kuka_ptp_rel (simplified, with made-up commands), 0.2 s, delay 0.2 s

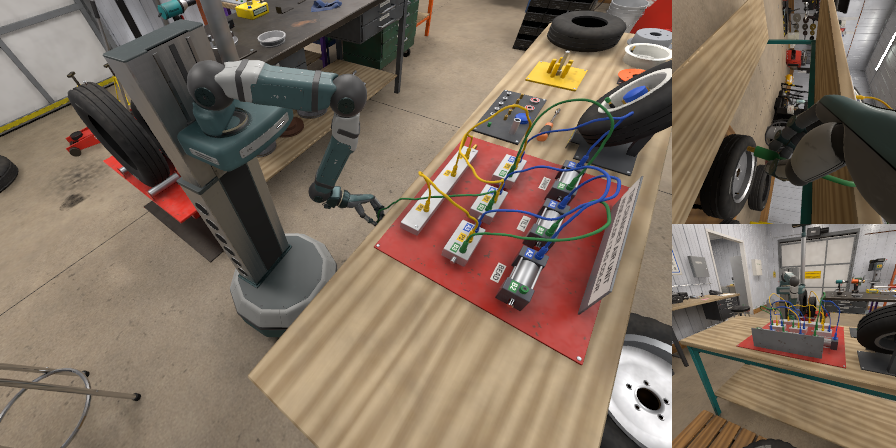R joints -28 90 114 -90 -54, 444 181 716, 74 -16 -66, 36 92 17, 9, tips 15 32 125, 24 57 126, 6 55 125. Torso joints 739. Base. Camera 749 -446 1570, -39 49 -78, 84 53 -8

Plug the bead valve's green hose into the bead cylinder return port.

GRIP(0.0)
SET_thumb({thumb_x 0.5, thumb_y 9.9, thumb_z -3.0})
SET_index({index_x -0.5, index_y -5.8, index_z -1.5})
SET_middle({middle_x -0.5, middle_y -1.0, middle_z -2.3})
